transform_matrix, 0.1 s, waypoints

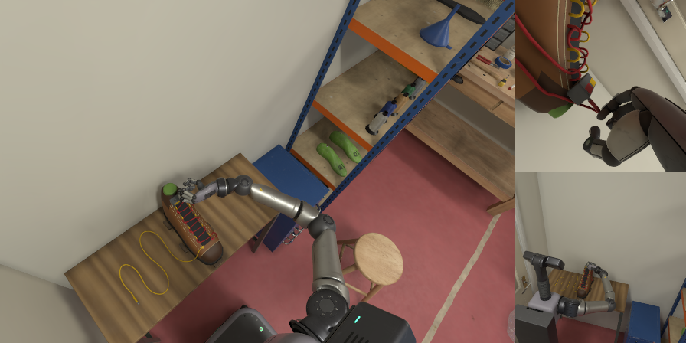R 628 -116 242, 93 36 0, -36 93 0, 5, tips 14 27 90, 15 52 91, 5 36 62, -8 34 55. Base. Camera 251 88 1043, 27 -46 -84, -68 -71 17
matrix: -0.001 -0.356 0.935 0.628 0.003 0.935 0.356 -0.116 -1.000 0.003 0.000 0.242; gripper: 0.005; thumb: 0.014 0.027 0.090; index: 0.015 0.052 0.091; middle: 0.005 0.036 0.062; ring: -0.008 0.034 0.055
base: 0.000 0.000 0.000

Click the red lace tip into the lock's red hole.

matrix: 0.000 -0.363 0.932 0.628 0.002 0.932 0.363 -0.116 -1.000 0.002 0.000 0.238; gripper: 0.004
